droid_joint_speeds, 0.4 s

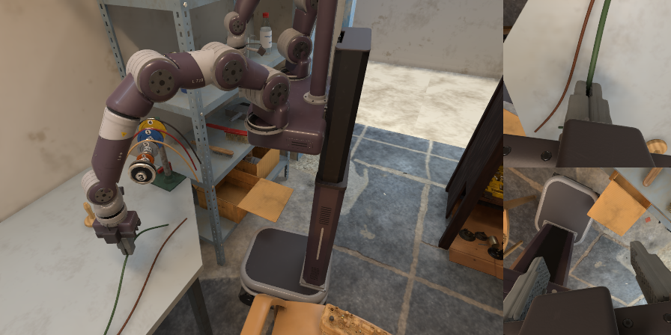R joints -36 -19 36 126 0 37 1, 237 -58 1139, 0 0 -100, 57 -82 0, 94. L joints 54 56 16 76 0 33 54, 340 569 940, 0 0 -100, 95 31 1, 5. Torso joints 843. Base. Camera -148 929 1599, 26 -74 -62, -95 -31 -3

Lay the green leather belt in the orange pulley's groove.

[0.00, 0.00, 0.00, 0.00, 0.00, 0.00, 0.00, 0.00, 0.00, -0.62, -0.04, 0.38, 0.02, 0.30, -0.53, 1.00, 0.000, 0.000, 0.000, 0.000]
